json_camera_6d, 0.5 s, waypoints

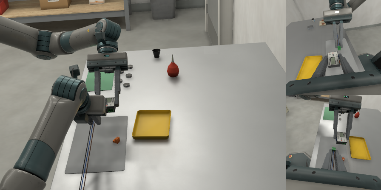R -146 75 1341, 14 32 94, 99 -1 -14, 14. L -111 24 1401, 3 93 -38, -100 5 4, 47. Camera 767, -7 -88 -47
{"right": {"position": [-0.146, 0.075, 1.341], "rotation": [0.036, -0.946, 0.321, 0.990, -0.010, -0.140], "gripper": 0.014}, "left": {"position": [-0.111, 0.024, 1.401], "rotation": [-0.060, -0.375, -0.925, -0.998, 0.050, 0.045], "gripper": 0.047}}

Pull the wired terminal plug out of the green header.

{"right": {"position": [-0.142, 0.110, 1.364], "rotation": [0.063, -0.880, 0.470, 0.990, -0.005, -0.142], "gripper": 0.000}, "left": {"position": [0.002, 0.039, 1.405], "rotation": [0.113, -0.395, -0.912, -0.961, 0.190, -0.202], "gripper": 0.037}}
